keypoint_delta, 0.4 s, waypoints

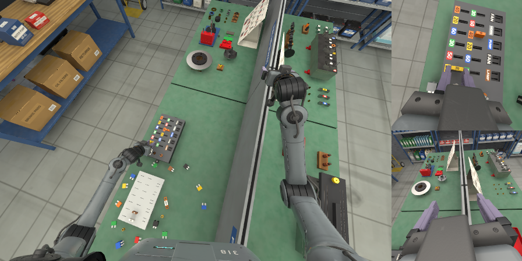R 343 461 450, 23 49 84, 97 -9 -22, 94. L -297 883 252, 19 81 56, 95 0 -32, 28. Base. Camera 973, 0 93 36, 100 0 0

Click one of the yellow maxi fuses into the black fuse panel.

R500500500 L500502499474500509526500491 B501500500
